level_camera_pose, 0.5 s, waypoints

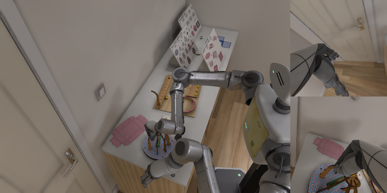R -49 1121 725, -6 100 -1, -59 -3 80, 0, tips 18 45 134, 18 58 135, 7 49 68, -11 47 60. L -8 896 376, 0 100 0, 98 0 22, 104, tips 9 10 133, 25 -112 135, 6 -113 135, -11 -113 131. Base. Camera 1310, -5 73 69, 100 7 0
R488780431494600499441497580000t500500500i500500500m500500500r500500500 L498724344500600500598500522104t500500500i500500500m500500500r500500500 B500500500

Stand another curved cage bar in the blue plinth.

R488780432t502526488i505474487
